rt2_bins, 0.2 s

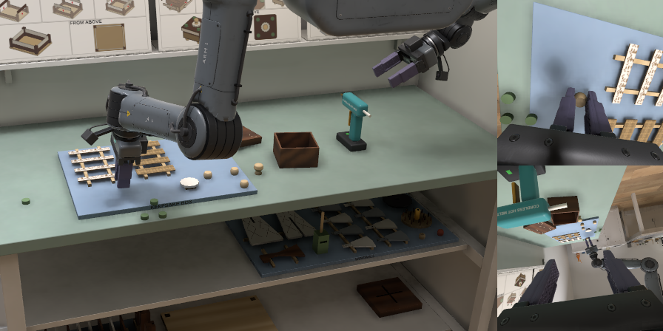R 381 -290 1010, 0 87 -49, -100 0 0, 70. L 354 391 829, 18 8 -98, 98 -1 18, 19. Base. Camera -1166 676 1630, 83 -33 -44, -35 -94 4

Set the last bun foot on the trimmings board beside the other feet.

0 128 128 128 128 128 128 65 117 88 131 129 127 128 255 128 128 128
